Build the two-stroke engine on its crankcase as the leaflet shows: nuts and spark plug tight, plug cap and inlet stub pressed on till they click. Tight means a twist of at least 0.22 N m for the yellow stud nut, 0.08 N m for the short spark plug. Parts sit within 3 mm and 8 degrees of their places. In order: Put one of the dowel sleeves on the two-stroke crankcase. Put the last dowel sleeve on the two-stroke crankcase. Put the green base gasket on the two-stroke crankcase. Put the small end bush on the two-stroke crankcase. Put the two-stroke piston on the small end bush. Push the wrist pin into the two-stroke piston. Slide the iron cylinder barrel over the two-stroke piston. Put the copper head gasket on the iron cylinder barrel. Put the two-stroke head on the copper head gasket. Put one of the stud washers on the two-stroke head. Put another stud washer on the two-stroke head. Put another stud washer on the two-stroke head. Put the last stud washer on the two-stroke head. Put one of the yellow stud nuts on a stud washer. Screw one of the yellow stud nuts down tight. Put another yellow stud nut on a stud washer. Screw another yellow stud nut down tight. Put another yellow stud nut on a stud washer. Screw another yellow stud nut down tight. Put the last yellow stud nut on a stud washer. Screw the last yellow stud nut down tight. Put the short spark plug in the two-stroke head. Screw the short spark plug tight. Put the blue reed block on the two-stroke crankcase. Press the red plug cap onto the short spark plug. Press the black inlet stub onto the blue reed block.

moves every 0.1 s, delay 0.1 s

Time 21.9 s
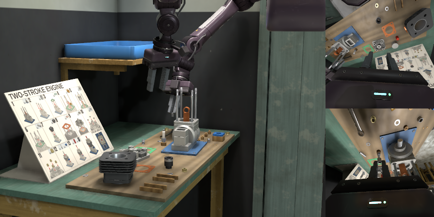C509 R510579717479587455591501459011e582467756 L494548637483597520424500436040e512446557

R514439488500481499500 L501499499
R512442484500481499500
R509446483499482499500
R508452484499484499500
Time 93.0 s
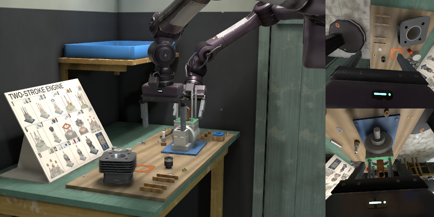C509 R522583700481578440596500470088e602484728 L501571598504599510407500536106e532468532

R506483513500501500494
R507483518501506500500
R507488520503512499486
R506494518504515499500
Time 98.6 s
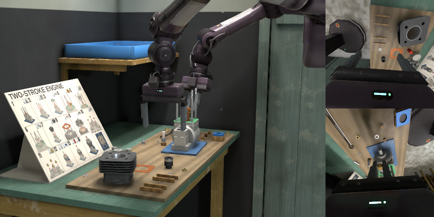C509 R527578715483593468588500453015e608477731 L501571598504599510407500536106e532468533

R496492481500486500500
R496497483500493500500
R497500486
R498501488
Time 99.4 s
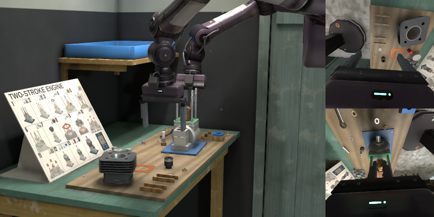C509 R524576704489593466596500471015e600474726 L501571598504599510407500536106e532468533

hold
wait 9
R501499498
R500499496500501500500
R500499495
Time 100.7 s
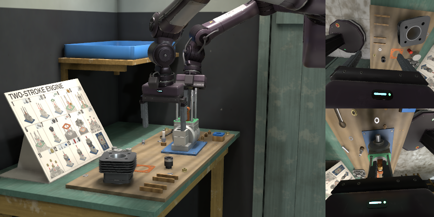C509 R524576704489593466596500471015e600474726 L501571598504599510407500536106e532468533

R500499495
hold
hold
hold
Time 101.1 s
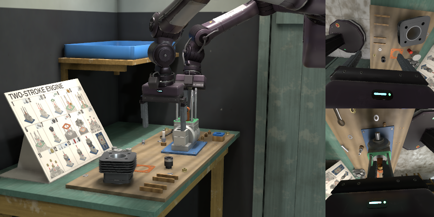C509 R523576702489593466595500470015e599474726 L501571598504599510407500536106e532468533

R501499498
R500499496
R500499495
R500499496500500500510
R501499498500500500503
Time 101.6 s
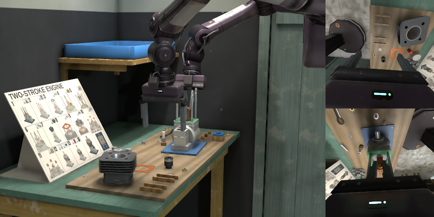C509 R523576701489593466595500470015e599474726 L501571598504599510407500536106e532468533

R501499499
hold
hold
hold
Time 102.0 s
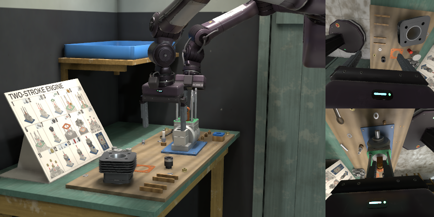C509 R523576701489593466595500470018e599474726 L501571598504599510407500536106e532468533

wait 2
R502499501
R503499504
R503499506
R503500506
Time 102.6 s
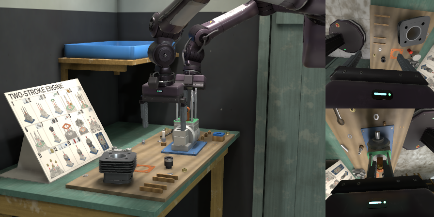C509 R523576702489593466595500470018e599474726 L501571598504599510407500536106e532468533

hold
hold
R501499499500500500495
hold
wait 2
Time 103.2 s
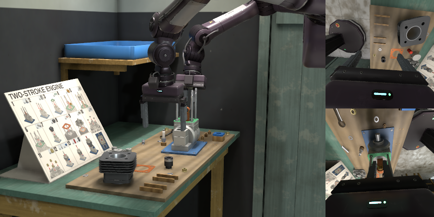C509 R523576703489593466595500470018e600474726 L501571598504599510407500536106e532468533

hold
hold
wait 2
R501499498
R500499496
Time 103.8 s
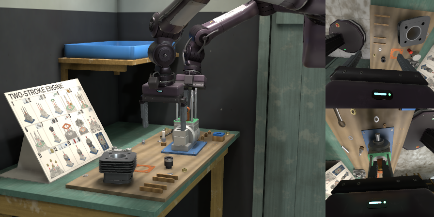C509 R523576703489593466595500470013e600474726 L501571598504599510407500536106e532468533

R500499494
R500499494
R500499495
R500499495
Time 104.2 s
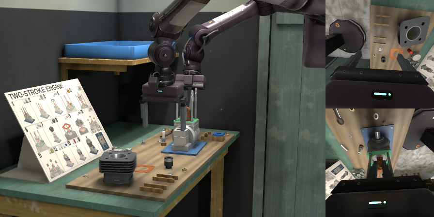C509 R523576701489593466595500470013e599474726 L501571598504599510407500536106e532468533

hold
R500499497
hold
hold
R501499500
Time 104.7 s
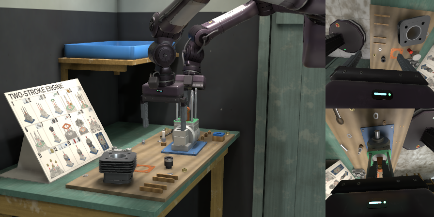C509 R523576701490593466595500470013e599474725 L501571598504599510407500536106e532468533

R502498504
R504499507
R504499507
R503499505
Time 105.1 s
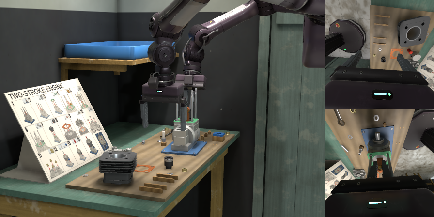C509 R523576703489593466595500470013e599474726 L501571598504599510407500536106e532468532

hold
hold
hold
R504496509
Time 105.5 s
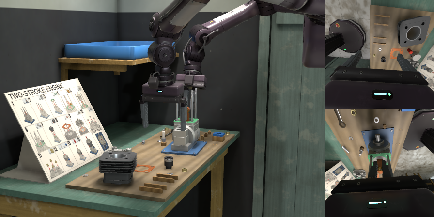C509 R524576704489593466595500470013e600474726 L501571598504599510407500536106e532468532

R507492518501501500500
R507487518502506500500
R504483513503512499504
R501476507504522497500
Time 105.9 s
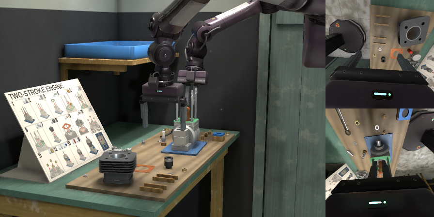C509 R525572711487594468593500464013e603472728 L501571598504599510407500536106e532468533

R500470501506529496508
R500467498506532496500
R500467498506533495505
R500468498505533493500
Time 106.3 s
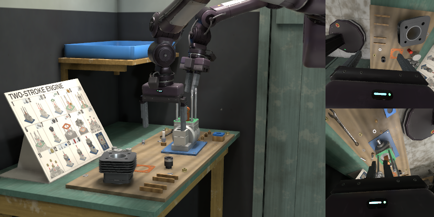C509 R525561712482597481573500432021e609468730 L501571598504599510407500536106e532468533

R499471496504533493503
R498478491503533493500
R498486486502532492500
R497495482501530493500e473490480
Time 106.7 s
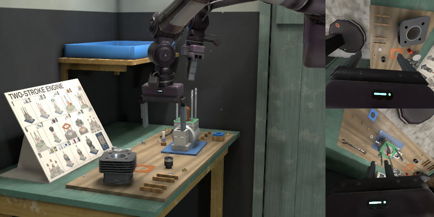C509 R524548709488599497524500403026e605463728 L501571598504599510407500536106e531468533

R496502478501528493500e472492478
R496507478500526494500e473496478
R497513479499523495500e476501481
R498519486500516497500
